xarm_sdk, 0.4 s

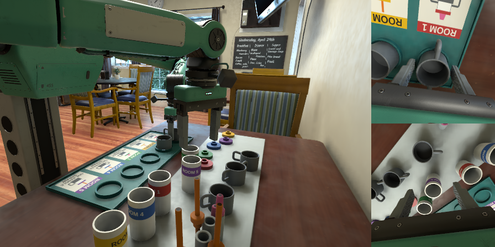R 655 -112 158, 0 1 -100, -54 -84 -1, 77. L 446 210 34, 0 0 -100, 0 100 0, 71. Base. Camera 791 -539 326, -36 89 -28, 93 38 2
right.set_servo_cartesian([655.0, -111.5, 158.3, -179.5, 0.2, -32.9])
right.set_gripper_position(595)
left.set_servo_cartesian([446.4, 210.2, 34.3, -179.8, 0.2, 179.8])
left.set_gripper_position(546)
base.move(0.0, 0.0, 0.0)

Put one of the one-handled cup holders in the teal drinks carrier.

left.set_servo_cartesian([449.5, 208.4, 63.2, -179.9, 0.3, 179.8])
